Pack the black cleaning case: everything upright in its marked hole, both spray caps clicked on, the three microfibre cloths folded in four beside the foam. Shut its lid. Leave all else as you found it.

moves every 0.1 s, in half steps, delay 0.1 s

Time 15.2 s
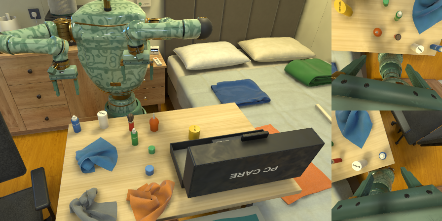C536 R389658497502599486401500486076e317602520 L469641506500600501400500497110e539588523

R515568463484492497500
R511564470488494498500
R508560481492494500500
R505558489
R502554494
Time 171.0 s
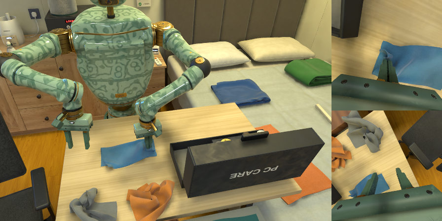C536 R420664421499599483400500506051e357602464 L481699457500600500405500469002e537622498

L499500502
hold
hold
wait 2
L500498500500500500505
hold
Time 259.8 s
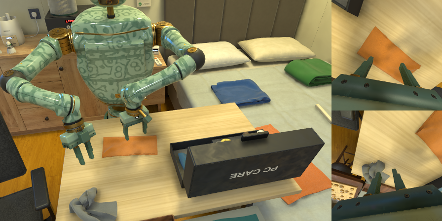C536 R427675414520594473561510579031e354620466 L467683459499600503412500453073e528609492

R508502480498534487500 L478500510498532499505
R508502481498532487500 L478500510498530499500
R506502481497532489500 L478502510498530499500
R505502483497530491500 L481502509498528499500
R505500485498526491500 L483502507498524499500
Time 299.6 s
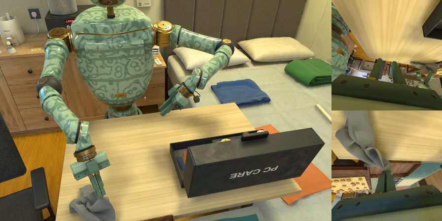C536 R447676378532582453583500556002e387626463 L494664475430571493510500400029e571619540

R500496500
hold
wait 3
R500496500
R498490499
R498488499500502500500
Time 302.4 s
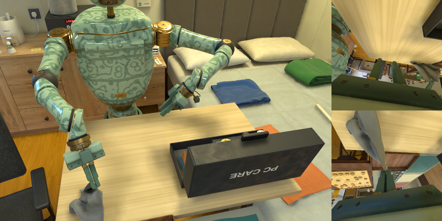C536 R445662376531582452584500554002e386618462 L494664475430571493510500400029e571619540

R498488499500502500500
R498488499
R498488499
R498488499
R498486499
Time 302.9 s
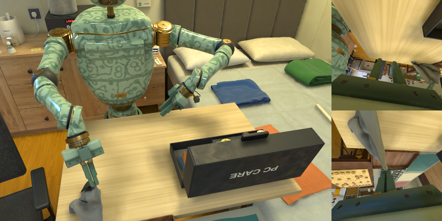C536 R445659376530582452584500554002e386616462 L494664475430571493510500400029e571619540

R498486499
R498488499
R498488499
R498488499
R498488499
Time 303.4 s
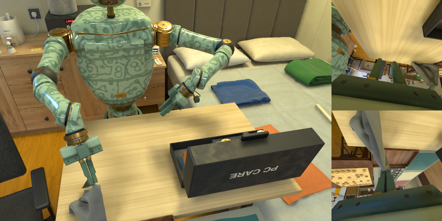C536 R444656375530582452584500554002e387615461 L494664475430571493510500400029e571619540

R498488501500502500500
R498488501
R498488499
R498486499
R498486499
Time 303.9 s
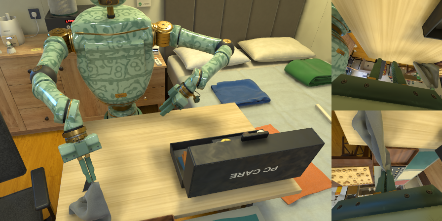C536 R444653375530582452585500553002e387613461 L494664475430571493510500400029e571619540

R498488499
R499488502
R499488502
R499488502
R499486502
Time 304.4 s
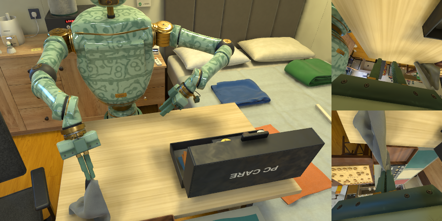C536 R443650375530582452585500553002e387611461 L494664475430571493510500400029e571619540

R499486502
R498488501
R498488501
R499488502
R499488502
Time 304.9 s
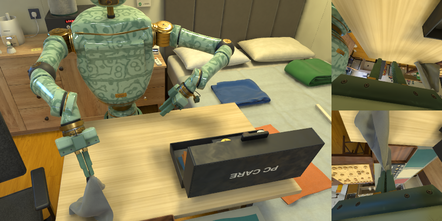C536 R443647375530582452585500553002e386609461 L494664475430571493510500400029e571619540

R499488502
R499486502502500501500
R499486502
R499488502
R499490504
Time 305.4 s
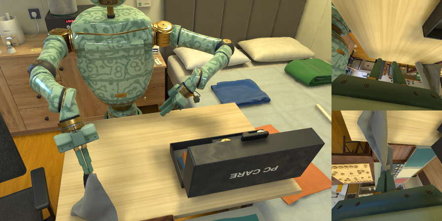C536 R443644375530583452585500553002e387607461 L494664475430571493510500400029e571619540

R499488504
R499486502
R499486502
R499488502
R499488502501500502500
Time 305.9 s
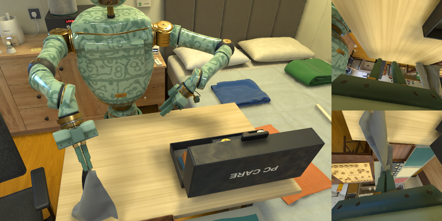C536 R443641375530583452585500553002e387606461 L494664475430571493510500400029e571619540

R499488504
R501488504
R499486502
R499486502
R499488502
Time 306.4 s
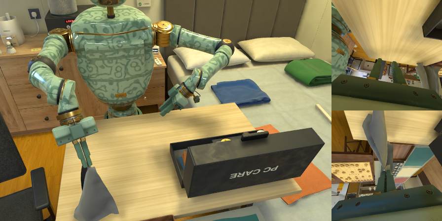C536 R443638376529583453585501553002e388603461 L494664475430571493510500400029e571619540

R499488502
R499488504
R499488504502500501500
R499486502
R499486502
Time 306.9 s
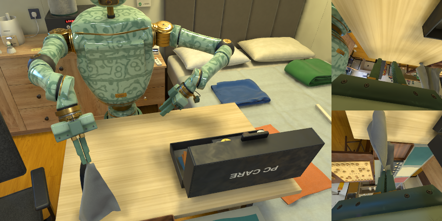C536 R443635376529584453585500553002e388602462 L494664475430571493510500400029e571619540

R499488502
R499492502
hold
hold
hold
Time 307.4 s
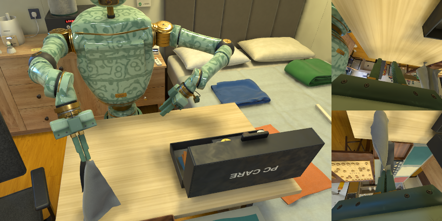C536 R443633376528584454585500553002e389600462 L494664475430571493510500400029e571619540

hold
hold
hold
hold
hold
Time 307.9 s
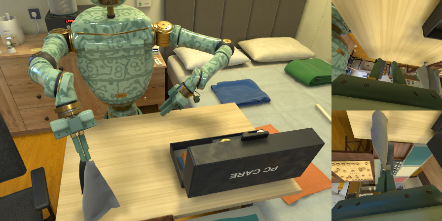C536 R443633376528584454585500553002e389600462 L494664475430571493510500400029e571619540

hold
hold
hold
hold
hold
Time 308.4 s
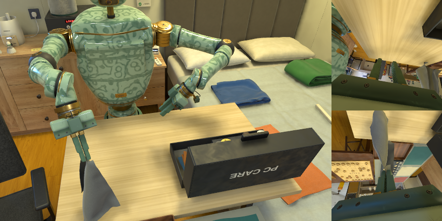C536 R443633376528584454585500553002e389600462 L494664475430571493510500400029e571619540

hold
hold
hold
hold
hold
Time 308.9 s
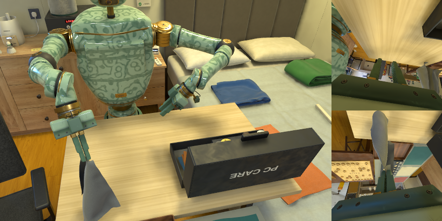C536 R443633376528584454585500553002e389600462 L494664475430571493510500400029e571619540

hold
hold
hold
hold
hold
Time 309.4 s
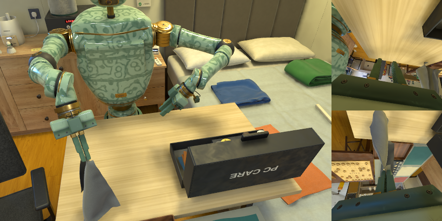C536 R443633376528584454585500553002e389600462 L494664475430571493510500400029e571619540

hold
hold
hold
hold
hold
R500494506 L500498500
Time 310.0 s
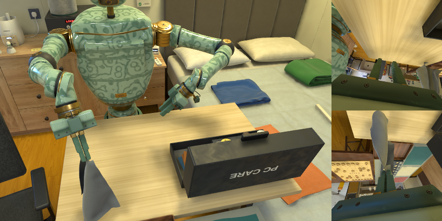C536 R443633376528584454585500553002e389600462 L494664475430571493510500400029e571619540

R501486511 L499498498499502502500
R499476516502502501500 L497496497501502504500
R501466523 L497496495501504504500
R503458530502502501500 L498494491500504506500
R504454535503502503500 L498494491500504508500
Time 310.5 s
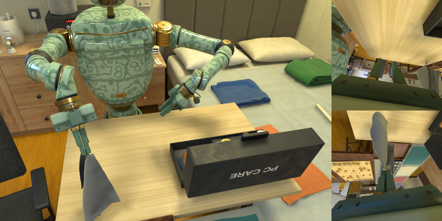C536 R443628380528584454585500552002e386598462 L494664474428569495508501400029e570619539

R504454537 L498494491500506508500
R504458541504500501500 L497494491500506506500
R503468545504502501500 L497494491500506506500
R506476550504502501500e479492502 L497494491500506508500
R506484556504502501500 L497494491500504508500
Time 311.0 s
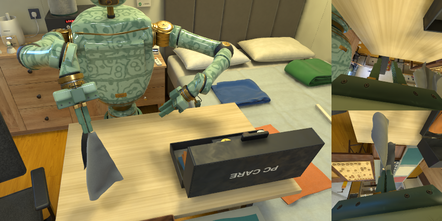C536 R444617390526586456586500551002e381591463 L493662471423564499502501400029e569621536

R505490558504502501500 L498494491500504506500
R503492559504502501500 L498494491502506507500
R505492560504502501500 L497494491502506509500
R505490560503502503500 L497494491500506508500
R505490558503502503500 L498494493500504506500
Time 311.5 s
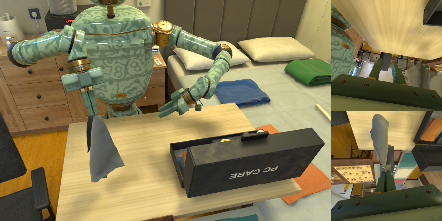C536 R445614406524587457587500549002e373590463 L493661468418558503497502400029e567622532

R507492561504502501500 L498494491500504506500
R505492560504502501500 L498494491500506508500
R503492557504502501500 L497494491500506508500
R505494558504502501500 L497492491500504506500
R505496560504502501500 L498492491500504506500
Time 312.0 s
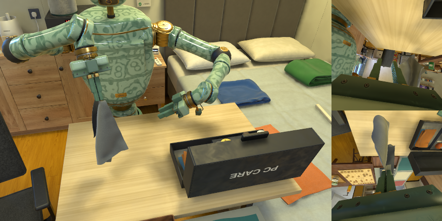C536 R447612422521589459588501547002e369587464 L492660466415551508492501400029e565624529

R502498561504502501500 L498494491502506509500
R501498559504502501500 L497494491502506509500
R501498559 L497494491500506506500
R500500561502502501500 L498494491500506506500
R500500561502502501500 L498494491500504506500
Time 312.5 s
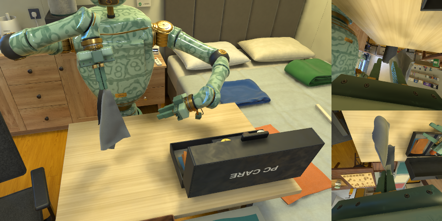C536 R447611438520590461589500545002e368584465 L492658463412545513487501401029e562625525

R503498559504502501500 L497494491500504508500
R503498559504502501500e511496499 L498494491500506508500
R503500559 L498494491500506506500
R501500559502502501500 L498494491500504506500
R500500554503502503500 L498494493500504506500
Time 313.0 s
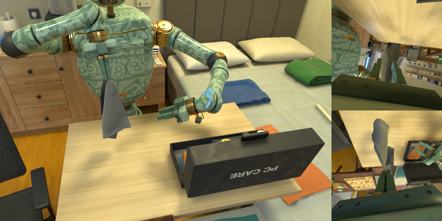C536 R447611455518591462590500543002e369582466 L492656460409539517482500402029e559626520

R501500546 L498494493500504506500
R501498532502502501500 L499496496501504504500
R501498519 L499498498
R501500511
hold
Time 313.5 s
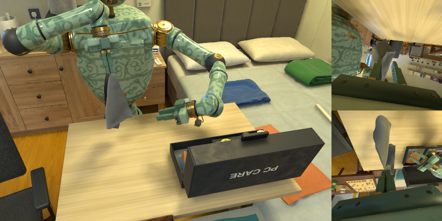C536 R447611465517591463591500542002e371580466 L491655458408534520478500402029e557627517

hold
hold
hold
hold
hold
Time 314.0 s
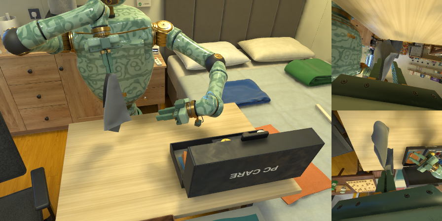C536 R447611465517591463591500542002e372580466 L491656458408535520478500402029e557627517

hold
hold
hold
hold
hold
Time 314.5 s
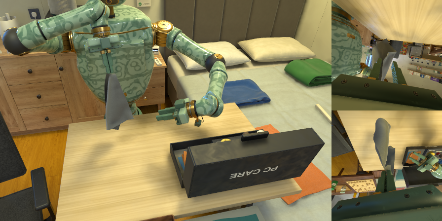C536 R447611465517591463591500542002e372580466 L491656458408535520478500402029e557627517

hold
hold
hold
hold
hold
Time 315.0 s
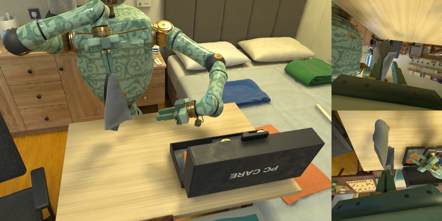C536 R447611465517591463591500542002e372580466 L491656458408535520478500402029e557627517

hold
hold
hold
hold
hold
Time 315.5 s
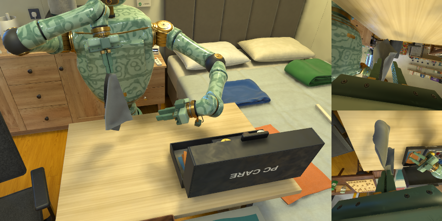C536 R447611465517591463591500542002e372580466 L491656458408535520478500402029e557627517

hold
hold
hold
hold
hold
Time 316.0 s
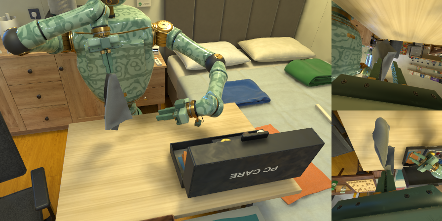C536 R447611465517591463591500542002e372580466 L491656458408535520478500402029e557627517

hold
hold
hold
hold
hold
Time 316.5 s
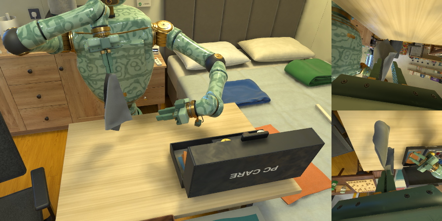C536 R447611465517591463591500542002e372580466 L491656458408535520478500402029e557627517

hold
hold
hold
hold
hold
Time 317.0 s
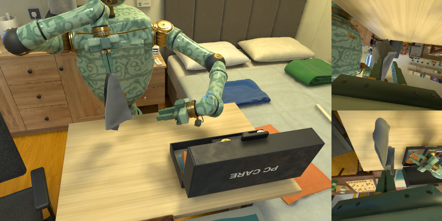C536 R447611465517591463591500542002e372580466 L491656458408535520478500402029e557627517

hold
hold
hold
hold
hold
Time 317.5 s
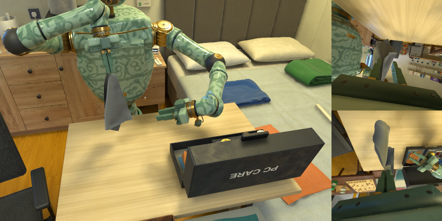C536 R447611465517591463591500542002e372580466 L491656458408535520478500402029e557627517

hold
hold
hold
hold
hold
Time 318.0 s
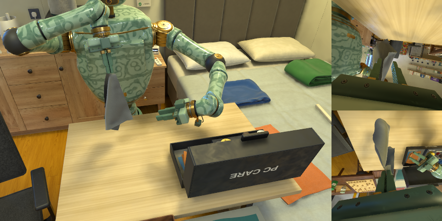C536 R447611465517591463591500542002e372580466 L491656458408535520478500402029e557627517

hold
hold
hold
L496498501
L489500501501498502503
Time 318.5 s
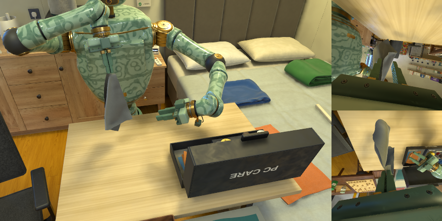C536 R447611465517591463591500542002e372580466 L491656458408535520478500402029e557627517

L480502504501498504500
L473502506501496504500
L467504507501494504500
L462504507500494506500
L460504507500496506500
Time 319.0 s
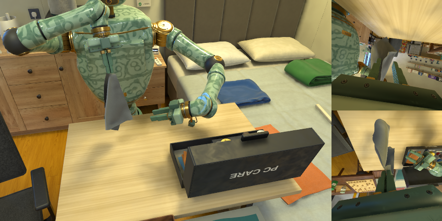C536 R447611465517591463591500542002e372580466 L483657459406530517482500402032e556631519

L460506507500496506503
L460506507502494507500
L461504505502494507500
L465504506500494506500
L471504506501496504500
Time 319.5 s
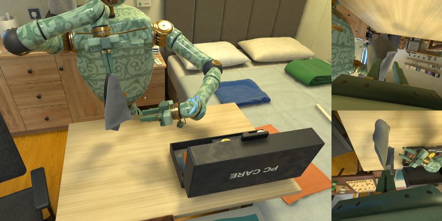C536 R447611465517591463591500542002e372580466 L472658460404524512487500401035e555636519

L480502504501498502500
L487500502499498502500
L493500502499498502500
hold
hold
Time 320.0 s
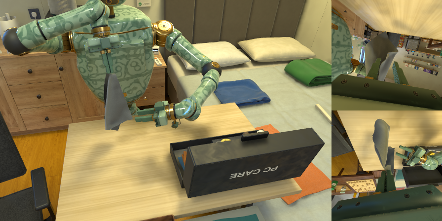C536 R447611465517591463591500542002e372580466 L469659461403523511489500401035e554637519

hold
L498500501
L493500502
L487502502
L480504504
L475506505e495500490
L474506505
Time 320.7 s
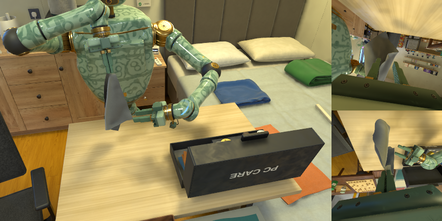C536 R447611465517591463591500542002e372580466 L466660461403522511489500401035e553638518

L476506503
L478504504
L484502504
L491502503
hold
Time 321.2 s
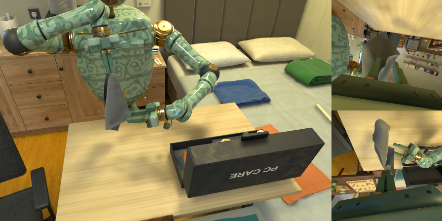C536 R447611465517591463591500542002e372580466 L460661462403522511489500401035e551639517

hold
L500498500
hold
L500498500500500500465
hold
hold
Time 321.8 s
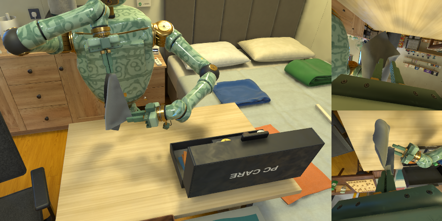C536 R447611465517591463591500542002e372580466 L460661462403522511489500401005e551639517

L499500502
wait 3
R498500501500496500500 L501498502499500498500
R497500503500492500500 L505496504500498494500
R494502505500486500500 L508492509499498489500
R492504506500480500500 L511490512498498485500
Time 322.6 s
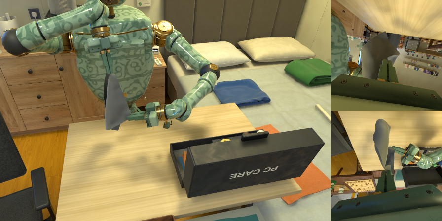C536 R447612466518591464590500544002e371581466 L460661462404525510489500401002e552638517

R492506506500476500500 L515488513499496483500
R491508508500472500500 L518488516499494481500
R489508507500470500500 L520488517498494479500
R489508509500470500500 L520486517498496479500
R489508507500470500500 L520486517498496479500
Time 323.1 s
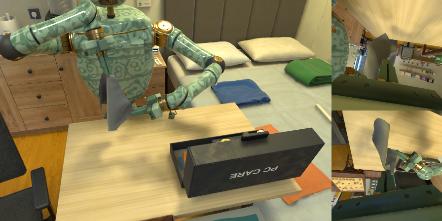C536 R445614467526591469576500565002e365585465 L465658466409541506494501400002e558630520

R489508507500470500500 L520486517498496479500
R489508509500470500500 L518486516499494477500
R487510509500470500500 L516486517499494477500
R487514509500470500500 L516484517500496479500
R489516509500472500500 L516486517500496479500
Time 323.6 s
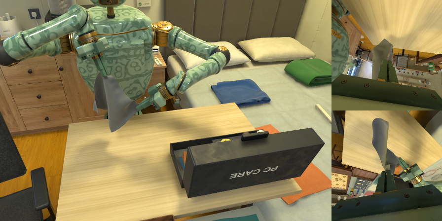C536 R442616469534591478555500584002e357591466 L470654470419559501499500400002e563620524

R488518511500472500500 L513486519501496477500
R486520512500470500500 L511486520501496477500
R484520512500470500500 L511484520500494479500
R486520512500470500500 L513484521500494479500
R486520510500470500500 L513484521501496477500
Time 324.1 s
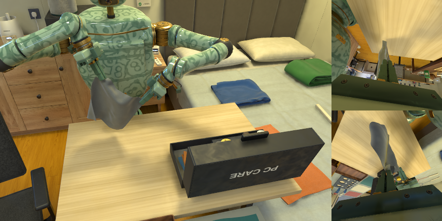C536 R438622472539591488529500596002e350597467 L474651475433574498504500400002e564611525

R486522510500470500500 L511484520503496478500
R484522512500470500500 L511484520503496478500
R486522512500470500500 L511486520500496479500
R488522511499470502500 L509484519500494479500
R489524509499472502500 L506484521503494478500
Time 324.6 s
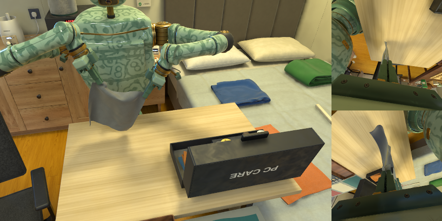C536 R434628475541591500500500600002e344603469 L477647481450587496508500400002e564602524

R491526510502472501500 L504484520503496478500e487460488
R493528510502470501500 L504486520503496478500
R493528508500470500500 L504484520503496478500
R493528510500470500500 L502484520503496478500
R491526510500470500500 L502484520503496478500
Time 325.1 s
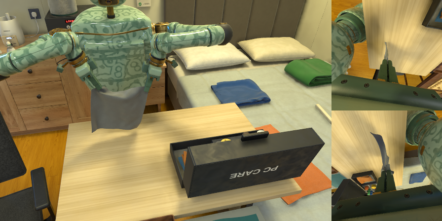C536 R432635477539591512472500596002e342608470 L479642486469595497513500401002e560592520

R491526508500472500500 L502484520503496478500
R493524508500474500500 L503486518504496480500
R494520506500478500500 L502488515503496484500
R494514505498484499500 L501492511501498490500
R497508503499490502500 L500494506500500492500
